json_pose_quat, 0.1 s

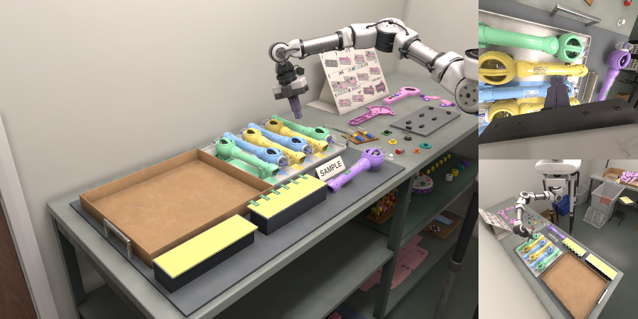R 756 -124 137, -35 6 -93, -92 15 36, 0. Base. Camera 579 1234 663, 25 -85 -46, -96 -28 0
{"arm": {"position": [0.756, -0.124, 0.137], "rotation": [0.117, 0.636, -0.750, -0.138], "gripper": 0.000}, "base": [0.000, 0.000, 0.000]}

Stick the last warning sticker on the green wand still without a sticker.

{"arm": {"position": [0.758, -0.182, 0.134], "rotation": [0.107, 0.523, -0.830, -0.162]}}
